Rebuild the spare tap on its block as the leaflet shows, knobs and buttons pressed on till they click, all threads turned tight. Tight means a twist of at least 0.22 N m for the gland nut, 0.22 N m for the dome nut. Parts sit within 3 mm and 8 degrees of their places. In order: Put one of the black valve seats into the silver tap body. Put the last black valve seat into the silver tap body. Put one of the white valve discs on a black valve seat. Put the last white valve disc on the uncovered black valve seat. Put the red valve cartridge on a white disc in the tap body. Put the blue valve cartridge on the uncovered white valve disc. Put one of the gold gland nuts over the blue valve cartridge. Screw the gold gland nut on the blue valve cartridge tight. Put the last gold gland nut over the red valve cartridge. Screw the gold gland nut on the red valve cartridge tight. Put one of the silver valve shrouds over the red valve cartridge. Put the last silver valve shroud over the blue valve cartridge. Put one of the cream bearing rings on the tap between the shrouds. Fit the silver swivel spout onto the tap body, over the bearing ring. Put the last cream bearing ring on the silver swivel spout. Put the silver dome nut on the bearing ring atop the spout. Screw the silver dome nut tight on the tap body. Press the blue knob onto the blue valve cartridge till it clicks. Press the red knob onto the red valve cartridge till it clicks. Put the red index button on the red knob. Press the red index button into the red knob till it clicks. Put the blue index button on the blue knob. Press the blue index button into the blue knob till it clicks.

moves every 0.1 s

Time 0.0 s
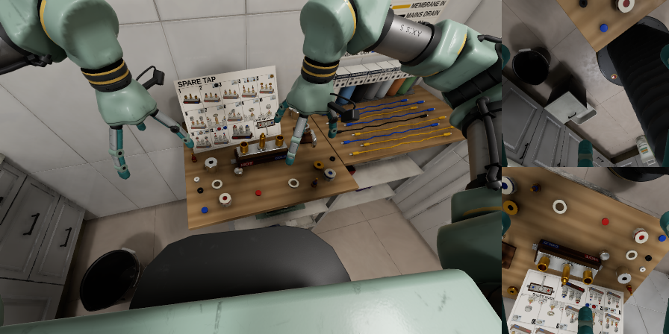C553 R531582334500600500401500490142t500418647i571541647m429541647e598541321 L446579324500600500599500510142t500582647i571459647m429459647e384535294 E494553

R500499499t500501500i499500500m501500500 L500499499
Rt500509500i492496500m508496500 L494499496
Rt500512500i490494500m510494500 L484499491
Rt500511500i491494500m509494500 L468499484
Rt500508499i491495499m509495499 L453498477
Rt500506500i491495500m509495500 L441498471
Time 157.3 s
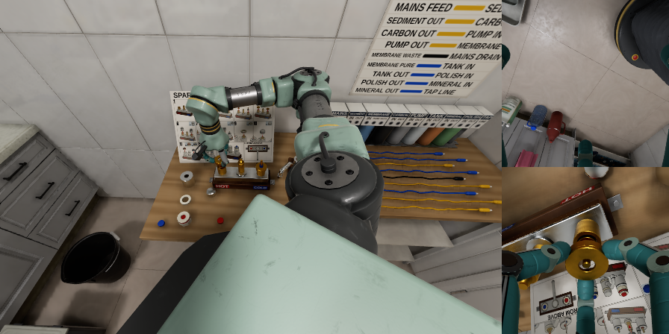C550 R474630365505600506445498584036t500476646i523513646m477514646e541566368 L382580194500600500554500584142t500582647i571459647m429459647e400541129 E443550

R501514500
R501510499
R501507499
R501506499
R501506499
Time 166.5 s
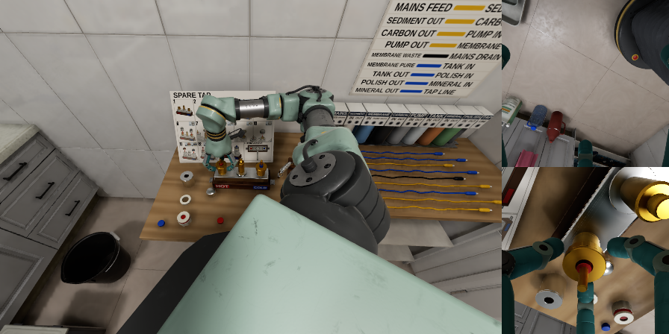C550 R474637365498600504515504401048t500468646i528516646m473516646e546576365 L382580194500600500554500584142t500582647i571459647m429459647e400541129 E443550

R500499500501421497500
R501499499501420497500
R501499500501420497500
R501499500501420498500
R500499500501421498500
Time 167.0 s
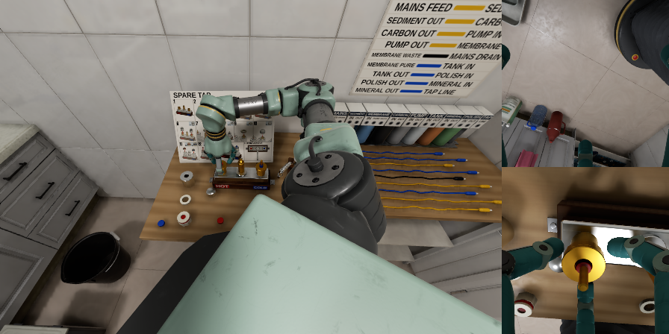C550 R474637366498600503593503463048t500468646i528516646m473516646e546572367 L382580194500600500554500584142t500582647i571459647m429459647e400541129 E443550

R500499499500421498500
R500499499500421498500
R501499499500421498500
R501499500500420498500
R501498500500420498500
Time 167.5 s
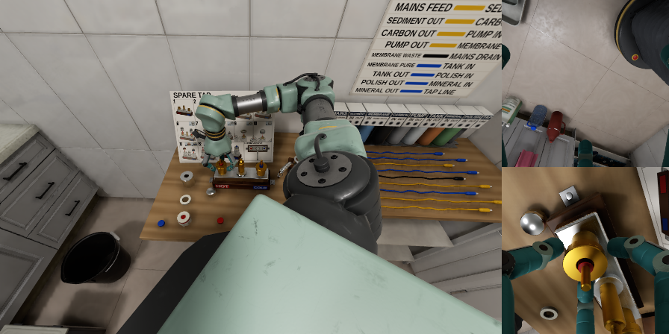C550 R474638365499600501579500562048t500468646i528516646m473516646e545569367 L382580194500600500554500584142t500582647i571459647m429459647e400541129 E443550

R501498500500420499500
R500498500500421499500
R501499500500421499500
R501499500500421499500
R500499500499422499500t500502500i499499500m501499500
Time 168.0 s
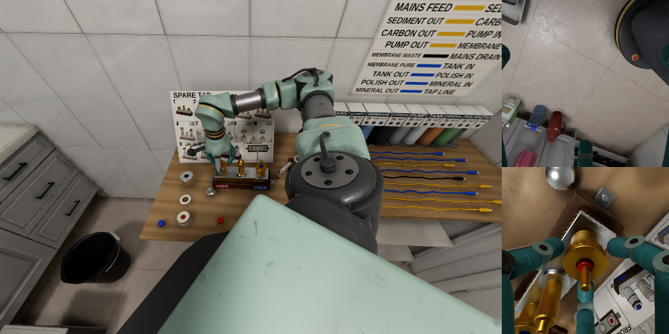C550 R474637366500600501486499599048t500468646i528516646m473516646e544566368 L382580194500600500554500584142t500582647i571459647m429459647e400541129 E443550

R501499499499439499500t500504500i497498500m503498500
R500499499499462500500
Rt500504500i496498500m503498500
Rt500504500i496498500m503498500
R501499500500498500500t500499500m503498500
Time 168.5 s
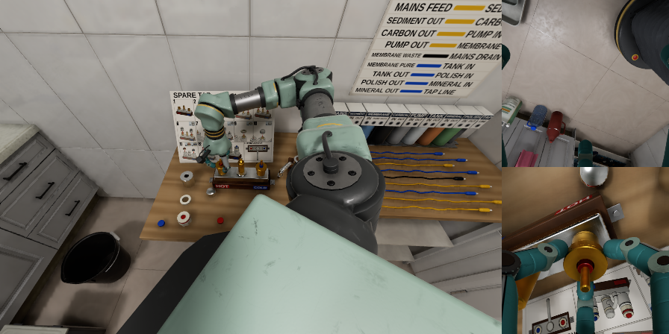C550 R474637365500600500446500584039t500473647i524514647m476514646e543564368 L382580194500600500554500584142t500582647i571459647m429459647e400541129 E443550

Ri501500500m504498500
Rt500505498i494496498m506497498
Rt500513496i486492494m513493494
Rt500518494i479488490m519489490
R501499499500502500500t500514495i483490492m516491492
R501498499500519500500i483490492
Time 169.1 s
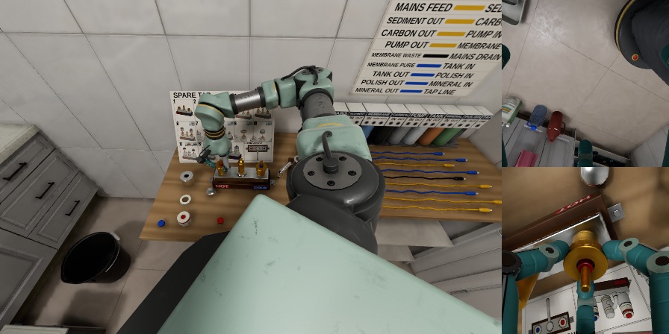C550 R474638366500600500446500584036t500474646i523514646m478513646e543564368 L382580194500600500554500584142t500582647i571459647m429459647e400541129 E443550

R501498499500542500500i482489491
R501498499500562500500t500514494m516490492
R501499499501573500500
R501499500501577500500t500515494i481489491m517490491
R501498500501579500500i480488490m518489491
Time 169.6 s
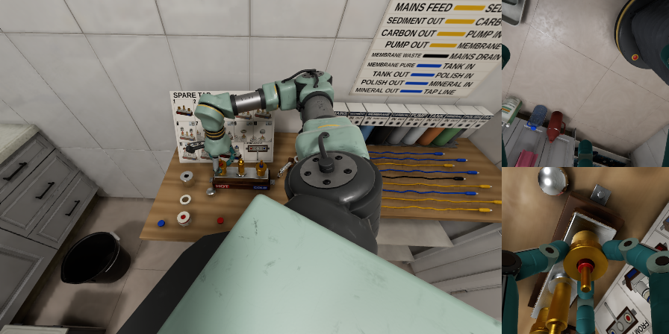C550 R474638365500600500524500597035t500474646i523514646m479513646e544566368 L382580194500600500554500584142t500582647i571459647m429459647e400541129 E443550

R501498500500579500500t500516494
R501498500500580500500
R500499500500580500500
R500499500500580500500
R501499500501580500500
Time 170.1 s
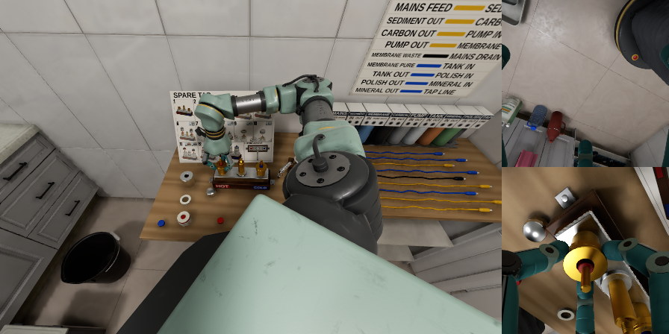C550 R474638365500600499596500528035t500474646i522514646m478512646e544570367 L382580194500600500554500584142t500582647i571459647m429459647e400541129 E443550

R501499500501579500500
R501498500500579500500
R501499500500579500500
R501499500500580500500
R501499500500580499500
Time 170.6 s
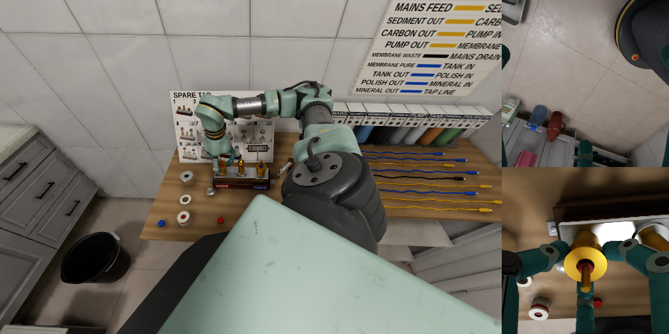C550 R474638365500600500573500431035t500474646i522514646m478513646e545574366 L382580194500600500554500584142t500582647i571459647m429459647e400541129 E443550

R501499500500580499500
R502499500500580500500
R502498500500580500500
R502499500500580500500
R502499500500579500500
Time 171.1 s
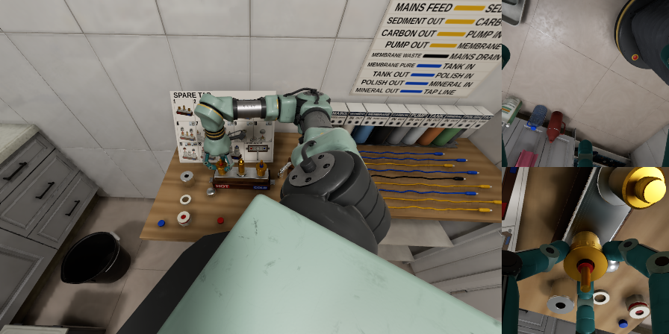C550 R474638365500600500477500403035t500474646i522514646m478513646e545578365 L382580194500600500554500584142t500582647i571459647m429459647e400541129 E443550

R502499500500579500500
R502499500500579500500
R501499500500578500500
R501499500500561500500
R501498499500539500500
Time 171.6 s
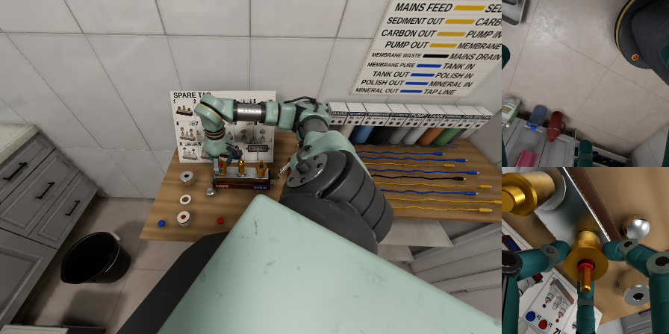C550 R474638366500600500407500463035t500475646i522514646m478513646e544584363 L382580193500600500554500584142t500582647i571459647m429459647e400541129 E443550

Ri481487490m519490490
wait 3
Rt500513495i483490492m516491493
Rt500506498i493496497m507496497
Rt500499500i501500500m499500500
Rt500498500i501501500m499501500
R501499499t500497500i502501500m498501500
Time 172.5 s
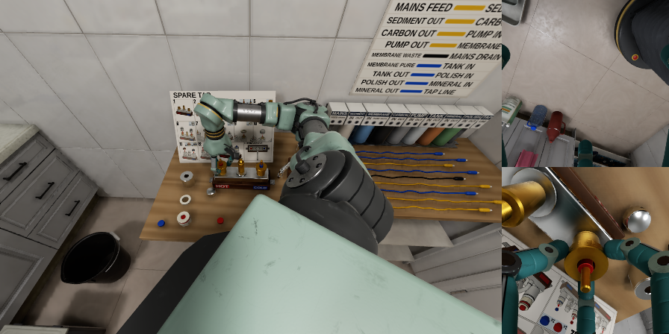C550 R474638365500600500404500473039t500473646i524515646m477514646e544585363 L382580193500600500554500584142t500582647i571459647m429459647e400541128 E443550

Rt500497500i503501500m498501500
Rm498501500
Ri501501500
R501499500500498500500t500499500i501500500m498501500
R501499500500481500500t500499500
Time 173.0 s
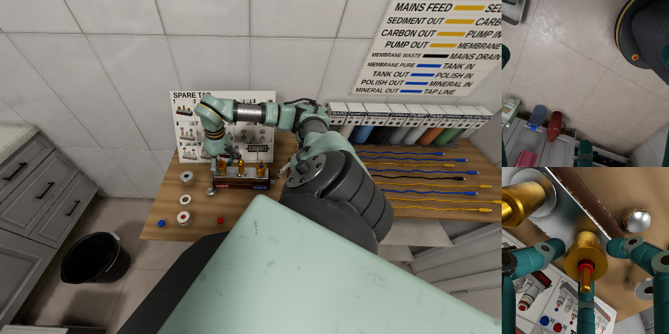C550 R474638365500600500404500472045t500470646i527516646m474516646e544585363 L382580194500600500554500584142t500582647i571459647m429459647e400541129 E443550

R501499500500458500500t500499500m498500500
R501498500500438500500t500499500
R501498499500427500500
R501498499500423500500
R501499499500421500500
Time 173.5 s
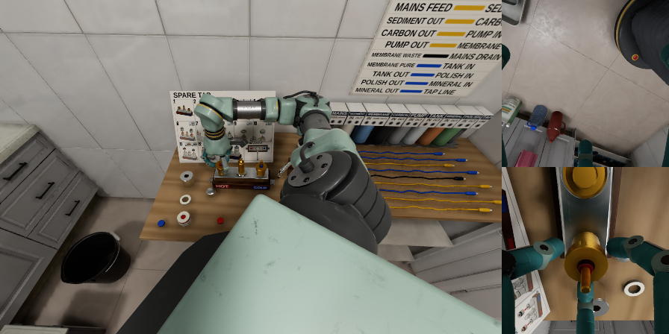C550 R474638365500600500454500411047t500468647i527516646m473516646e544580365 L382580194500600500554500584142t500582647i571459647m429459647e400541129 E443550

R501499500500421500500
R501499499499421500500
R501499500500421500500
R501499500500421500500
R501499499500420500500
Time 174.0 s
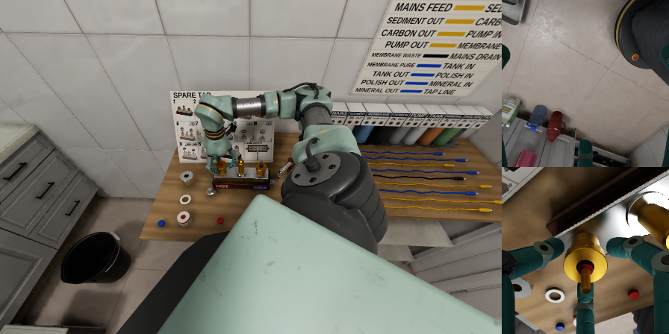C550 R474638366500600500554500416047t500468647i527516646m473516646e544575366 L382580194500600500554500584142t500582647i571459647m429459647e400541129 E443550

R501498499500420500500
R501498499499420500500
R501498500499421500500
R501499500499421500500
R501499500500421501500
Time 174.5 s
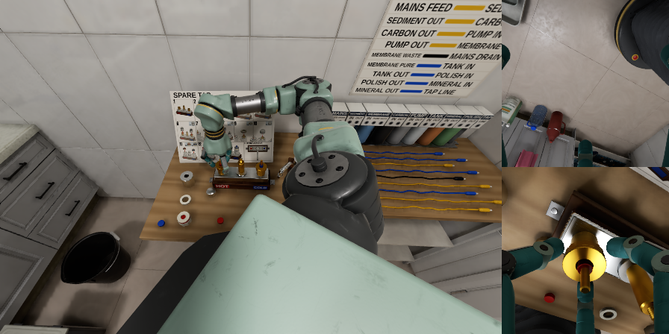C550 R474638366501600500600499504047t500468647i527516646m473516646e544571367 L382580194500600500554500584142t500582647i571459647m429459647e400541129 E443550

R501499499500421501500
R501499499500421501500
R501499499500420500500
R501499499500420500500
R501499500500420500500
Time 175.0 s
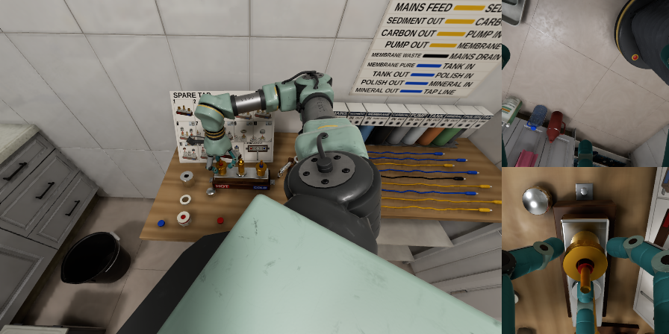C550 R474638365500600500547500588047t500468647i527516646m473516646e544567368 L382580194500600500554500584142t500582647i571459647m429459647e400541129 E443550

R501498500500421500500
R501499500500421500500
R501498499500422500500
R501499499500439500500
R501499499500462500500
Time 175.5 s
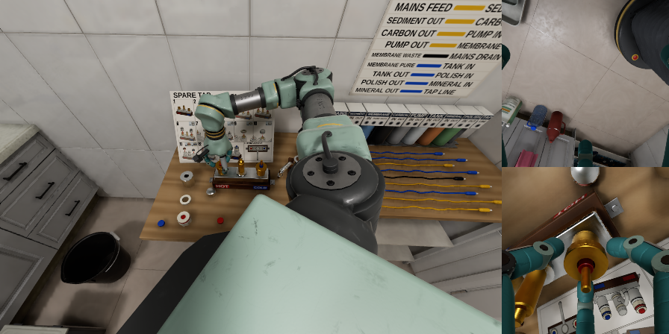C550 R474638366500600500454500589047t500468647i527516646m473516646e543565368 L382580194500600500554500584142t500582647i571459647m429459647e400541129 E443550

hold
Rt500502500i498499500m502499500
Rt500505500i496498500m504498500
hold
Rt500505500i496498500m504498500
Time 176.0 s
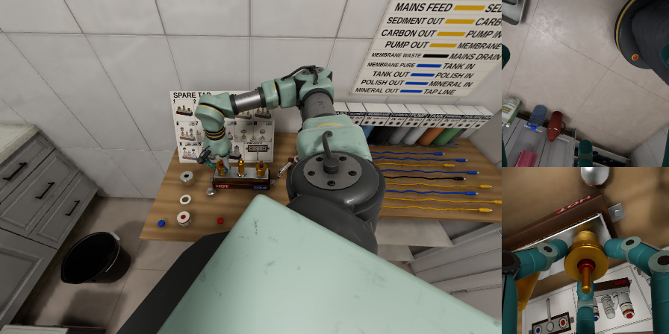C550 R474638365500600500446500584040t500473647i525514647m476514646e543564368 L382580194500600500554500584142t500582647i571459647m429459647e400541129 E443550

Rt500501500i501500500m504498500
Ri501500500m504498500
Rt500505498i493496498m505497498
Rt500511496i486492495m512493495
R500499500500501500500t500513495i484491493m514492493
R500498500500518500500
R500498500500541500500m513492494
R500498500500562500500i486492494m512492494
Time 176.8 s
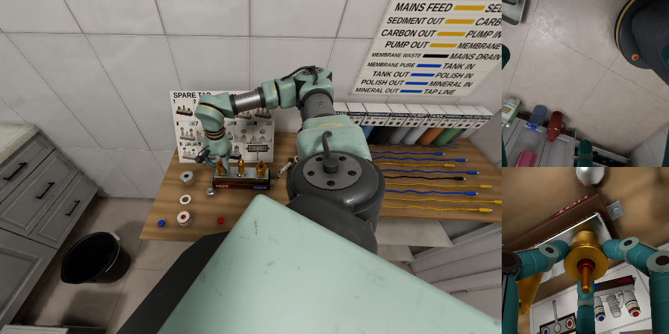C550 R474638366500600500458500591036t500474646i524513646m478513646e543565368 L382580194500600500554500584142t500582647i571459647m429459647e400541129 E443550

R501498500500573500500
R500498500500578500500
R501498500501579500500t500514495i484491493m514491493
R500498500501580500500t500516494i482490492m516489492
R501498500501579500500t500517493i480489490m518488490
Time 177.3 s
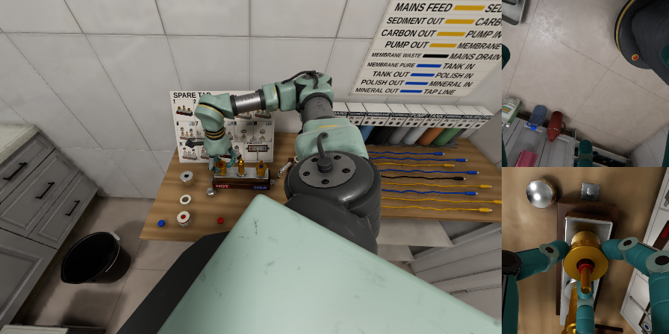C550 R474638365500600500553500585036t500474646i523513646m478513646e543568368 L382580194500600500554500584142t500582647i571459647m429459647e400541129 E443550

R501498500501580500500i481489491
R501499500500580500500
R501499500500580500500
R501498500500580500500
R501498500501579500500
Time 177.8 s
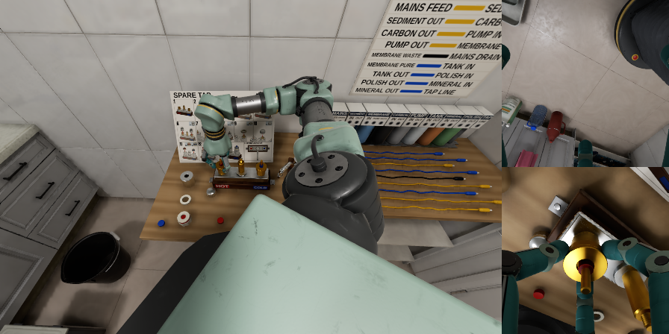C550 R474638365500600499600500497036t500474646i523513646m478512646e544571367 L382580194500600500554500584142t500582647i571459647m429459647e400541129 E443550

R501498500501579500500
R501498500501579500500
R501498500500580500500
R501498500500580500500
R502498500500580500500
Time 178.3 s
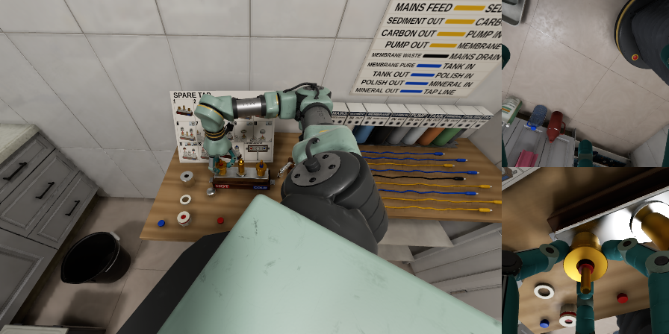C550 R474638365500600500548500412036t500474646i523513646m478513646e545575366 L382580194500600500554500584142t500582647i571459647m429459647e400541129 E443550

R502498500500580500500
R502498500500580500500
R502498500500580500500
R501498500500579500500
R501498500500579500500
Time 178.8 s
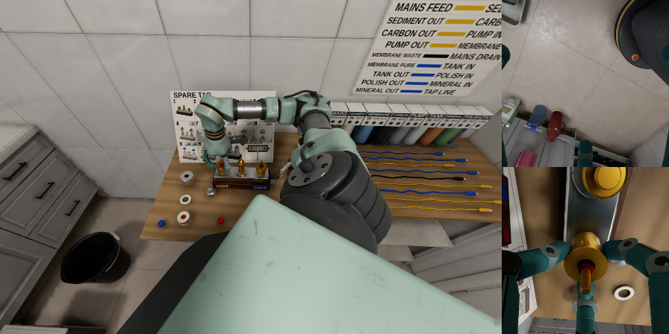C550 R474638365500600500448500414036t500474646i523513646m478513646e545580364 L382580193500600500554500584142t500582647i571459647m429459647e400541128 E443550

R501498499500578500500i482488491m519486490
R502498499500561500500
R501498499500538500500
Rt500515494i483488492m517488491
R501498499500506500500t500512495i487490494m513490493
